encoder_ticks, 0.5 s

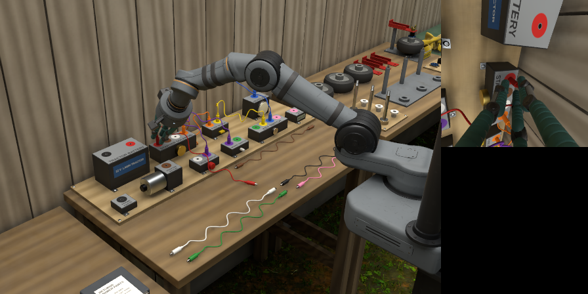R joints -20 -4 56 61 -42 42 72, 815 227 98, 57 -8 -82, 52 80 29, 20. Torso joints 722. Base. Camera -401 1159 937, 61 -61 -50, -70 -71 1
1822,1999,2680,2748,1567,2526,2870,20,722,0,0,2048

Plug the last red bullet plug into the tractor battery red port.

1817,1991,2606,2838,1557,2518,2895,21,722,0,0,2048
